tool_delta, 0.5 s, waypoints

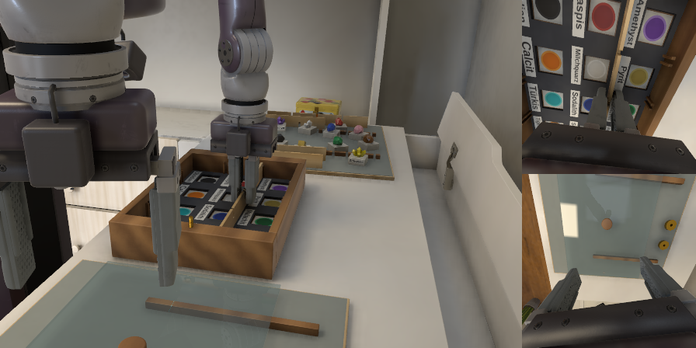R -116 190 299, 0 100 0, 100 0 6, 94. L -21 314 709, 0 100 0, 98 0 -22, 13. Base. Camera 361, 1 37 93, 100 -2 0

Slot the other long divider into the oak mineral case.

R501500500 L501499465500500500500 B500500500
